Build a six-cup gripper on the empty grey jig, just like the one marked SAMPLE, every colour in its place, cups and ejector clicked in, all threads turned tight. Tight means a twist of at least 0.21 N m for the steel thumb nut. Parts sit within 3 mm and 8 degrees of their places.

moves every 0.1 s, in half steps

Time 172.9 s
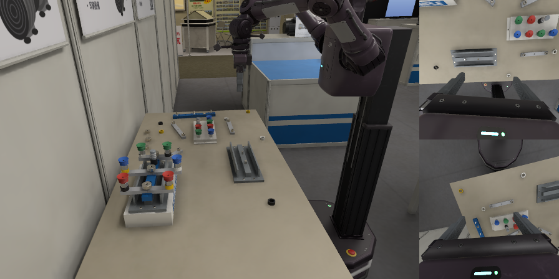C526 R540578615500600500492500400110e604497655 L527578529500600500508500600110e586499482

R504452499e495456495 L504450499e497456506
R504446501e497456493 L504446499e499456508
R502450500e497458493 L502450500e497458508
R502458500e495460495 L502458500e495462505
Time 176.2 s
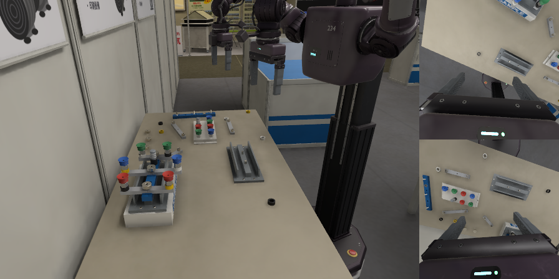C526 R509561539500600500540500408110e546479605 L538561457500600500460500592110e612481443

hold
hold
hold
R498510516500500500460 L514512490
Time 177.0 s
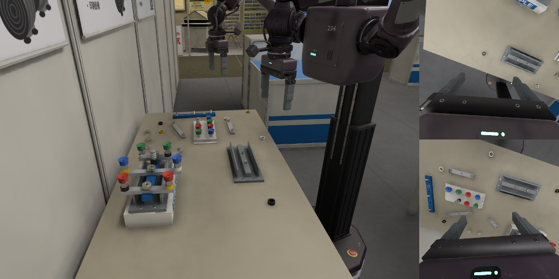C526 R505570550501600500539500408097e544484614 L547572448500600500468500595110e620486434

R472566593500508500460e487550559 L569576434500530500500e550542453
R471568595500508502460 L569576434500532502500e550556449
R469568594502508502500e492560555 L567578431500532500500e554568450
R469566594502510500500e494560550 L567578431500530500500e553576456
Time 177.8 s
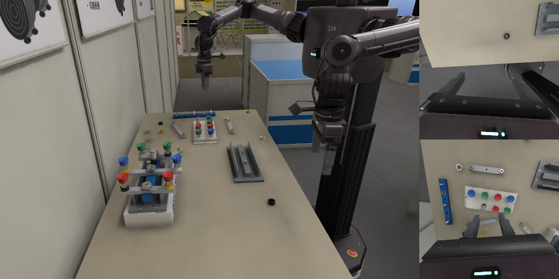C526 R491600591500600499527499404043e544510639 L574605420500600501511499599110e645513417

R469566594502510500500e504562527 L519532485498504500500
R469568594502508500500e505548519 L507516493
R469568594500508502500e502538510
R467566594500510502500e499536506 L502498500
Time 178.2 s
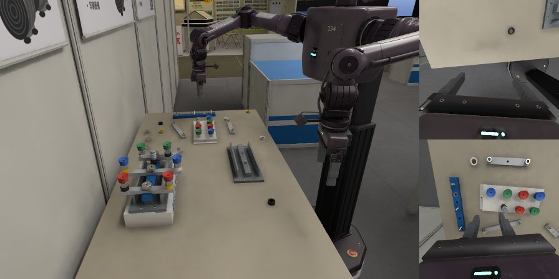C526 R485614610501600500521500402043e546521645 L576609417500600500513500599110e646517416

R469566594500510502500e492544499
R472566591502508500500e484538487
R472564589502508500500e479540479
R472558575500506502500e480536473
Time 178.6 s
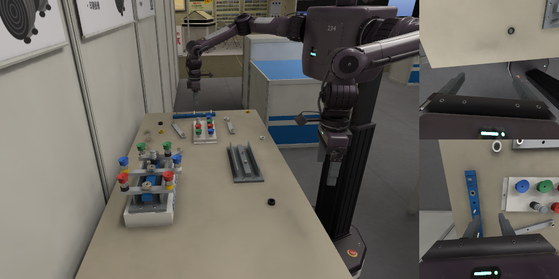C526 R477631633501600500513500401043e543530643 L576609417500600500513500599110e646517416

R481552560
R488538539
R495526519
R499512506
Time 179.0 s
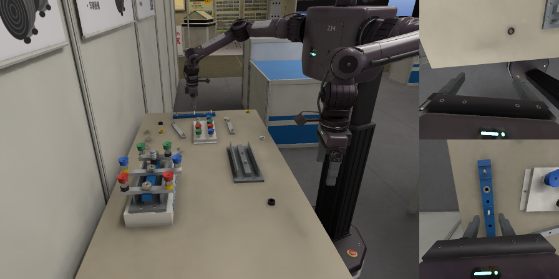C526 R473640643501600500512500401043e540535639 L576609417500600500513500599110e646516416

hold
R502498500
hold
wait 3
R504496499
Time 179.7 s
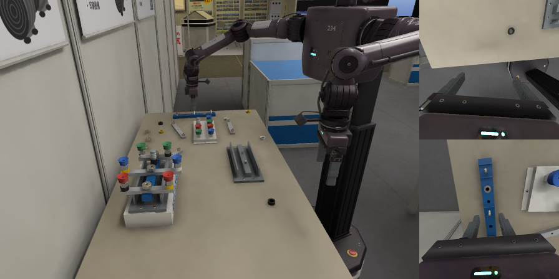C526 R473641643500600500512500401043e540536638 L576609417500600500513500599110e646516416

R506494499 L506498499
hold
R504498499
hold
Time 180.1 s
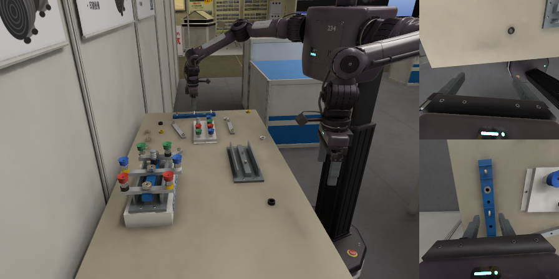C526 R473640643500600500512500401043e540535639 L577609417500600500513500599110e647517416

hold
R502514498 L502500500
R502532498
R502542500
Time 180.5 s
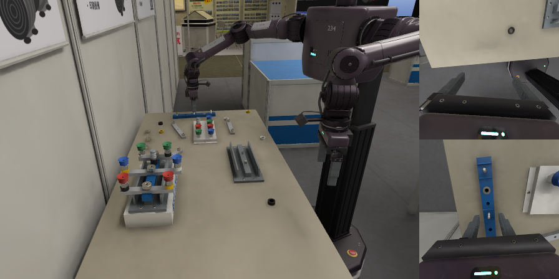C526 R473645643500600500512500401043e539537637 L577609417500600500513500599110e647517416

R502544498
R504536499
R504522499
R502508500
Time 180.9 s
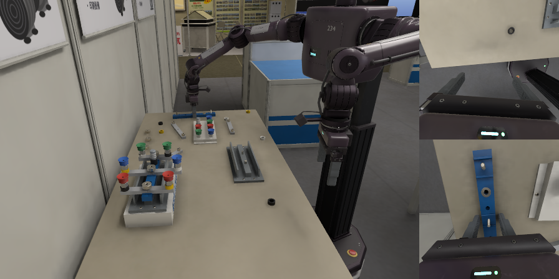C526 R473653643500600500512500401043e537542634 L577609417500600500513500599110e647517416

hold
hold
R502498500500502500460
R502498500500502500460
R504498499502500500460
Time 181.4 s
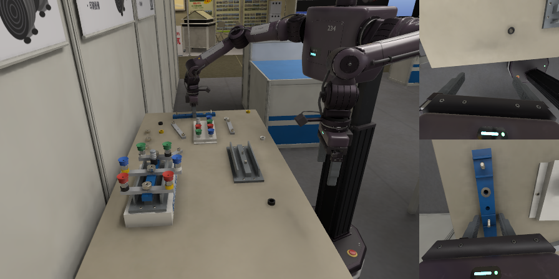C526 R473653643500600500511500401039e537543634 L577609417500600500513500599110e647517416

R504496499502500500461
hold
hold
R502494500
R502480500
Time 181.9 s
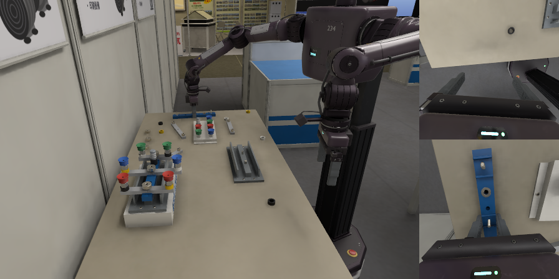C526 R473653643500600500511500401029e537542634 L577609417500600500513500599110e647517416

R504460499
R507432493
R511412481500498502500
R520418446498490500500e520454529 Le492498499
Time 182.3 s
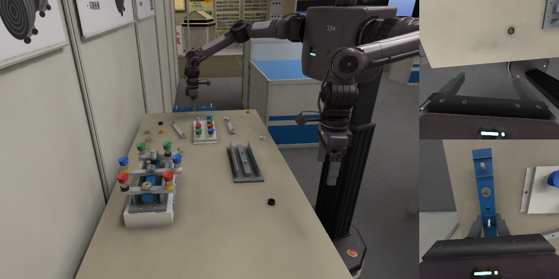C526 R474640641500600501512501401029e541535640 L576609418500600500513500599110e647517416

R532440412498480500500e515466521
R539466393500470500500e507482507 Le492500501
R542486387500464500500e496492497
R542494385500462500500e486494484 Le494496501
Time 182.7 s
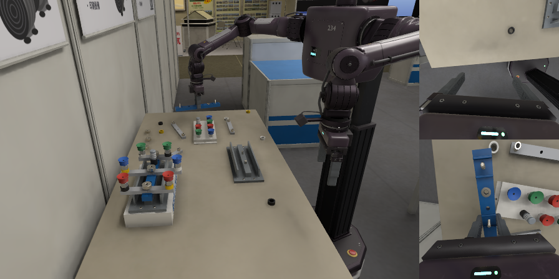C526 R481632619499600500533500405029e544530644 L577609417500600500513500599110e647516416

R542494385500460500500
R542492387500460500500
R542492385500460500500
R544496385500460500500e465496450
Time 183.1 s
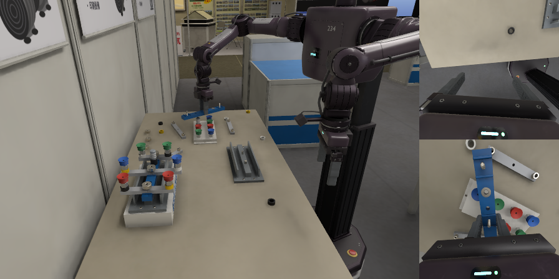C526 R490632594499600501560501420029e540529639 L577609417500600500513500599110e647516416

R540494385498460500500e462490444
R540494387498460500500
R542494387500460500500
R543494389500460500500
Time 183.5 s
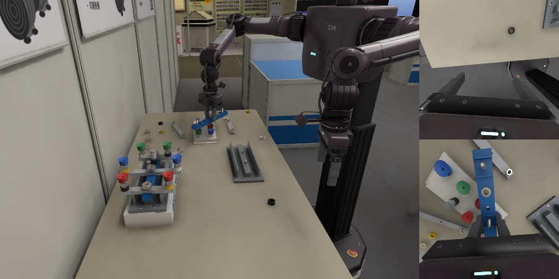C526 R498631568499600500581501442029e532528626 L577609417500600500513500599110e647516416

R542494387500460500500e467500414
R542494387500460500500e470496406
R540494387498460500500e476494403
R539494389498460500500
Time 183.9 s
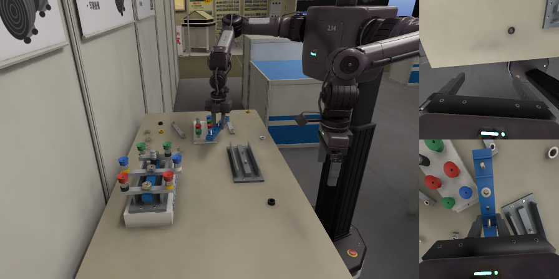C526 R507631543500600500595500470029e525527607 L577609417500600500513500599110e647516416

R541494389500462500500
R541494391500462500500
R539496393498464500500
R535498404498476500500e512504405
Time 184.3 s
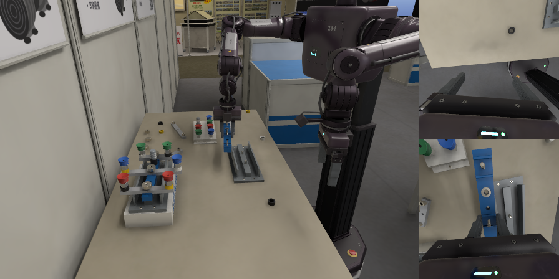C526 R516630518500600500600500498029e525529585 L577609417500600500513500599110e647516416

R530502424498486502500e514504419 Le490502500
R520506450
R512510474
R505506491500500500500
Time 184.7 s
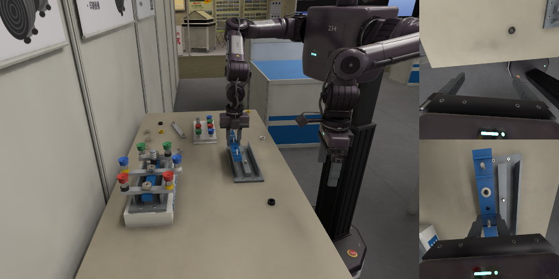C526 R520632505499600500600501505029e527530572 L577609417500600500513500599110e647517416

hold
R502496502
hold
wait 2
R499498504
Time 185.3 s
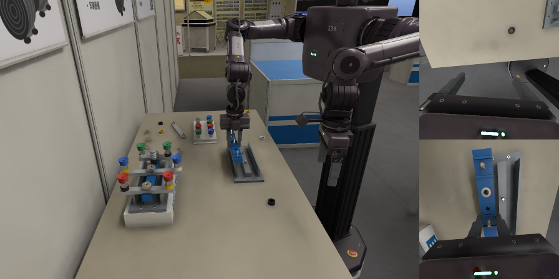C526 R520633505499600500600501505029e527530571 L577609417500600500513500599110e647517416

R499498506
hold
R501496504
hold
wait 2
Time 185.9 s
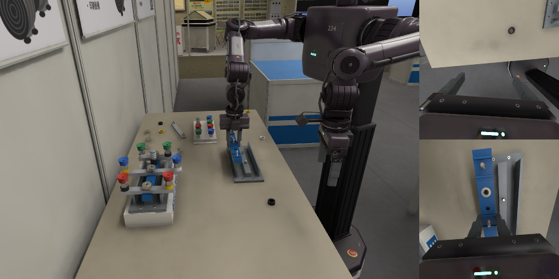C526 R520633505499600500600501505029e527531572 L577609417500600500513500599110e647517416

hold
hold
R517502505
R536508505
R547518507
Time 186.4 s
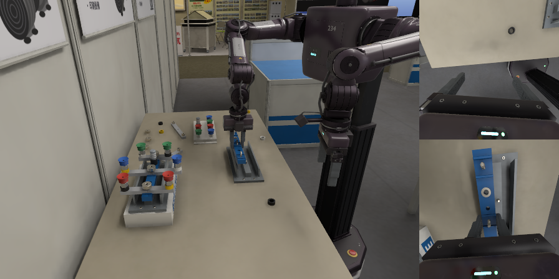C526 R525635505499600500600501505029e527531572 L577609417500600500513500599110e647517416

R550526506
R536530505500500498500
R514528504
R504524503
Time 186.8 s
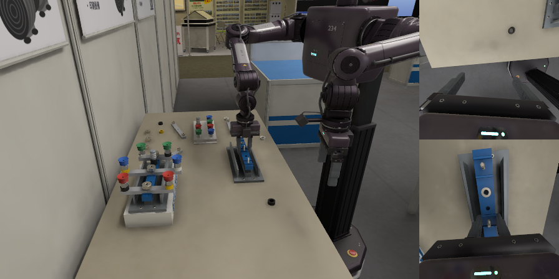C526 R531642506500600500600500505029e528536571 L577609417500600500513500599110e647517416

R500518502
R501514504
R501512504
R502506502
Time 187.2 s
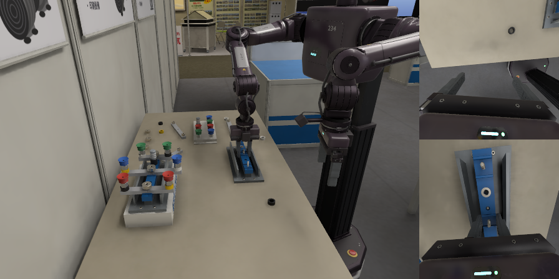C526 R531645506500600500600500505029e528539571 L577609417500600500513500599110e647517416

hold
hold
R502500502500500500511
hold
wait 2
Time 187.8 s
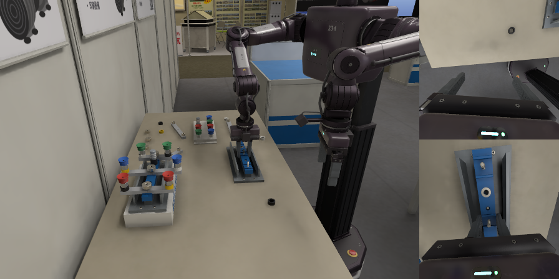C526 R531645506500600500600500505036e528539570 L577609417500600500513500599110e647517416

hold
hold
R501492508
R500478514e496482512
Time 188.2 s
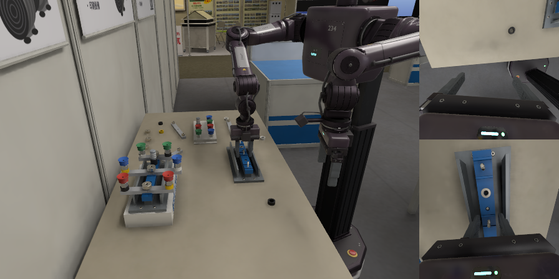C526 R531645507500600500600500505040e528539571 L577609417500600500513500599110e647517416

R497468536e489476533
R495468570e483472560
R493474598e482476588
R490482616498498500500e486478603
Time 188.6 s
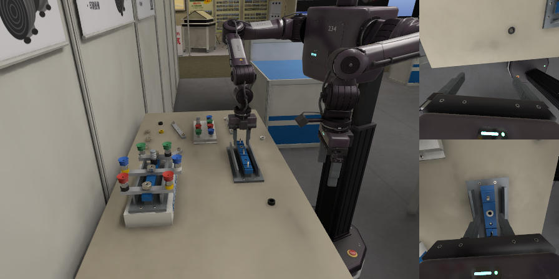C526 R530639520500600500600500505040e525533584 L577609417500600500513500599110e647517416

R491490626e495480613
R491492626500498500500e507484610
R491494624e518488610
R492492622e529490616
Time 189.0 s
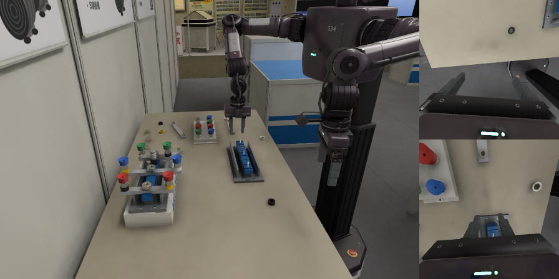C526 R527637550500600499600500506040e526528610 L577610417500600500513500599110e647517416

R491492624500498500500e544504624
R491492626
R493494626e568512613
R491494624502498500500e579514605
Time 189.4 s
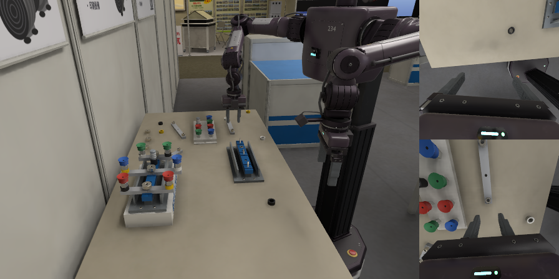C526 R525635578500600499600500507040e539529638 L577609417500600500513500599110e647517416

R490502616
R493510600
R495520572500500500500
R498526540
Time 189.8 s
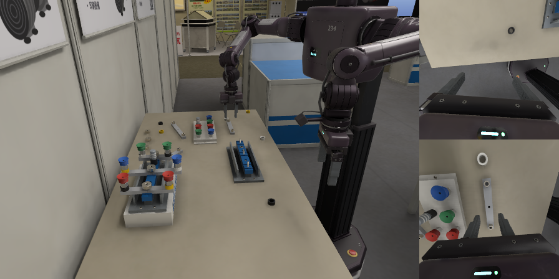C526 R523638597500600499600500508040e554532653 L577609417500600500513500599110e647517416

R500520516
hold
R502500500
hold
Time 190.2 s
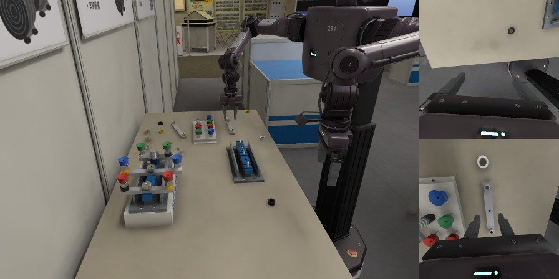C526 R523640598500600500600500508040e555532654 L577609417500600500513500599110e647517416

hold
hold
hold
R500500498
hold
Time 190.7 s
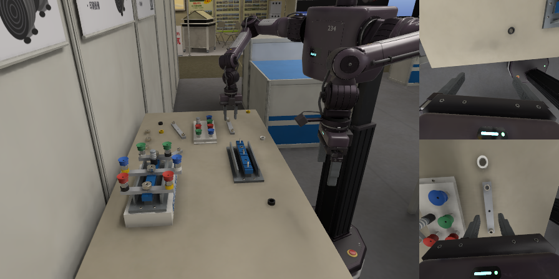C526 R523640598500600499600500508040e555532653 L577609417500600500513500599110e647517416

R502498498
R502498500
hold
R502502500
R502514500
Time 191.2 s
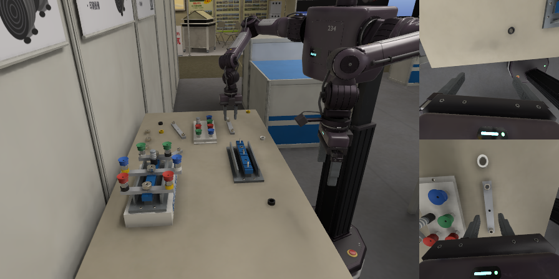C526 R523641597500600499600500508040e554533653 L577609417500600500513500599110e647517416

R504530503
R504542503502500498500
R502544500
R502534500
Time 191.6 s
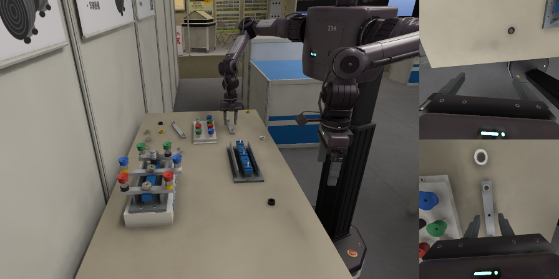C526 R523649597501600501600499508040e550534650 L577609417500600500513500599110e647517416

R502522502e495512495
R502510500e500512500
Re500506500
hold
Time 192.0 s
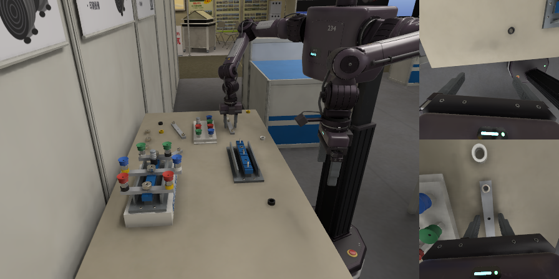C526 R523652597501600500600499508040e550536649 L577609417500600500513500599110e647517416

hold
R502500500500500500460
hold
hold
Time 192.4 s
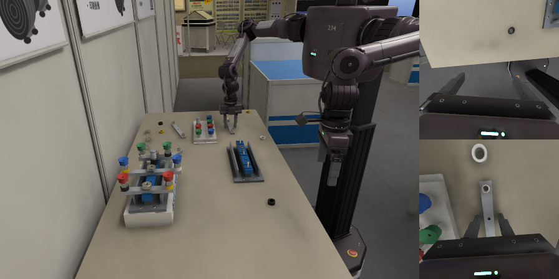C526 R523652597501600500600499508037e550536649 L577609417500600500513500599110e647516416

hold
hold
hold
R500496500
R500480500
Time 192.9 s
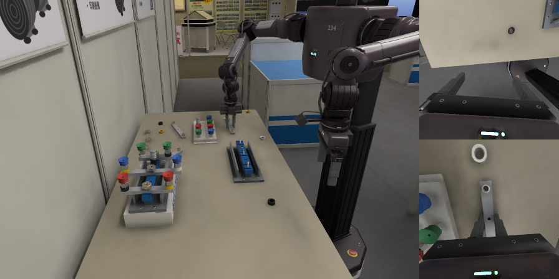C526 R523652597501600500600499508021e550536649 L577609417500600500513500599110e647516416

R501462492
R505444468500494500500
R507434438500484500500
R510444406500468500500e447488451
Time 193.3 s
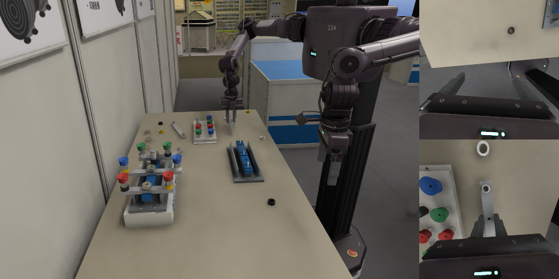C526 R524641590500600500599500514021e549534649 L577609417500600500513500599110e647516416

R510462384500454500500e425488422
R511474376500448500500
R511480376500446500500
R513480377500448500500
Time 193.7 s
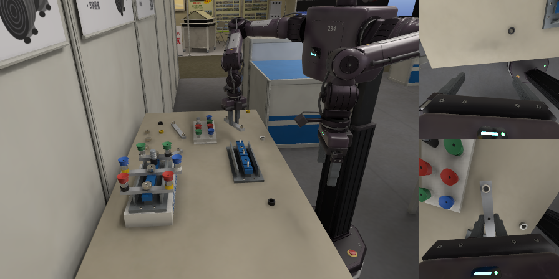C526 R525635564500600501587500550021e534533629 L576609417500600500513500599110e647517416

R513480377498448500500
R513480377498448500500e462488381
R510480378498448502500
R510480378498446502500
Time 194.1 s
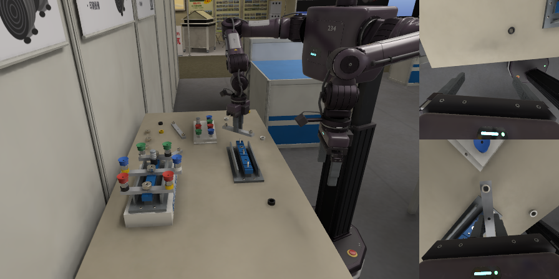C526 R528631536500600500560500580021e525531603 L577609417500600500513500599110e647517416

R510480378498446500500
R510478378500448500500
R510480378500448500500e517484375
R512480378498448500500
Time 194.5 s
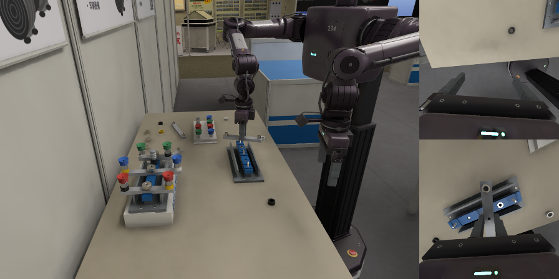C526 R530627512501600501528499596021e526529576 L577609417500600500513500599110e647517416

R512482382498452502500
R510492394498466502500
R507504412498480500500
R504516446498490500500
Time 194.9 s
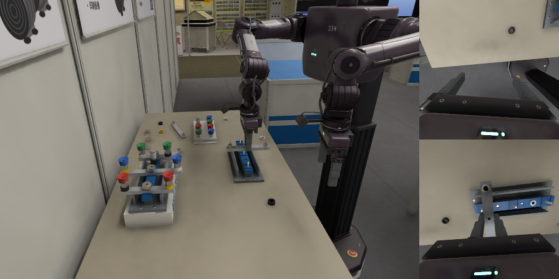C526 R532626484501600500496500600021e535529554 L577609417500600500513500599110e647517416

R502522476
R501516496
hold
R501498504
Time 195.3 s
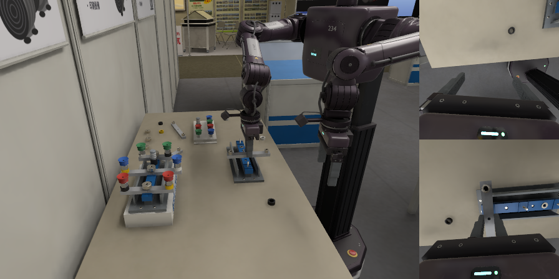C526 R532629481501600500495500600021e538531550 L577609417500600500513500599110e647517416

hold
hold
hold
R501498506
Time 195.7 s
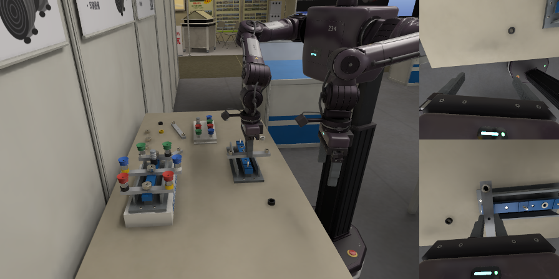C526 R532629480501600500495500600021e538532550 L577609417500600500513500599110e647517416

hold
hold
hold
hold
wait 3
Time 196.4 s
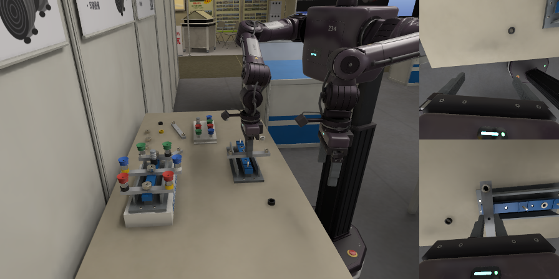C526 R532629481501600500495500600021e538532550 L577609417500600500513500599110e647517416

R503512507
R503526507
R503528505500500502500
R501522504
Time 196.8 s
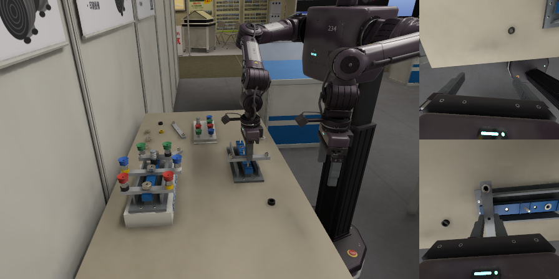C526 R532634481500600500495500600021e538534549 L577609417500600500513500599110e647517416

R501516504
R501514504
R501516504
R504514503
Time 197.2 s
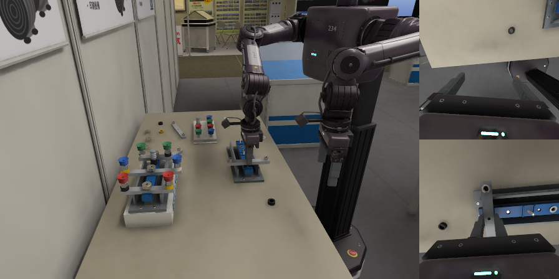C526 R532638481500600500495500600021e539537549 L577609417500600500513500599110e647517416

R504514503
R501514504
hold
hold
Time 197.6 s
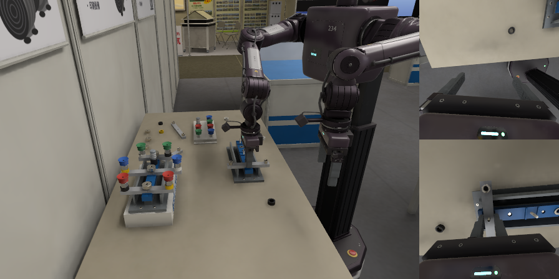C526 R532641481500600500495500600021e539538548 L577609417500600500513500599110e647517416

R501500504500500500511
hold
hold
hold
hold
